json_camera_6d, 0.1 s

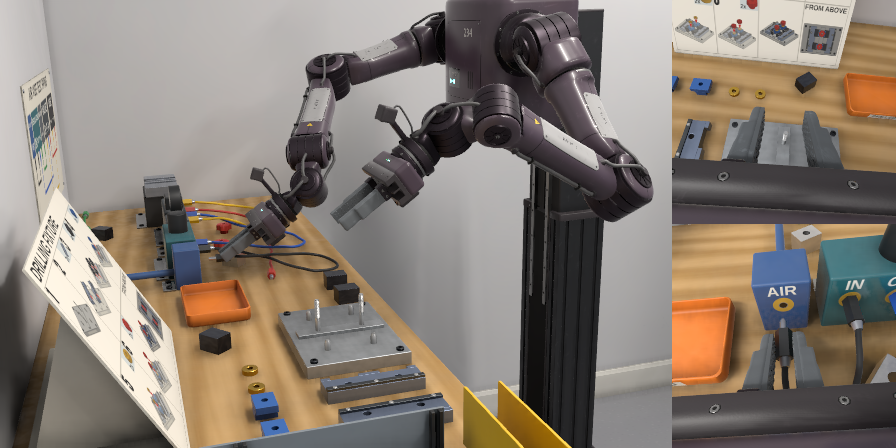R -215 58 1533, -78 62 -5, -26 -25 93, 15. L 12 -10 1174, -76 64 -5, -27 -25 93, 34. Base. Camera 1358, -4 -96 -26
{"right": {"position": [-0.215, 0.058, 1.533], "rotation": [-0.570, -0.741, -0.355, -0.260, -0.247, 0.934], "gripper": 0.015}, "left": {"position": [0.012, -0.010, 1.174], "rotation": [-0.585, -0.725, -0.365, -0.272, -0.248, 0.930], "gripper": 0.034}, "base": [0.000, 0.000, 0.000]}

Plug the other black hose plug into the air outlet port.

{"right": {"position": [-0.218, 0.057, 1.532], "rotation": [-0.573, -0.738, -0.357, -0.260, -0.249, 0.933], "gripper": 0.000}, "left": {"position": [0.012, -0.010, 1.174], "rotation": [-0.585, -0.725, -0.364, -0.272, -0.248, 0.930], "gripper": 0.034}, "base": [0.000, 0.000, 0.000]}
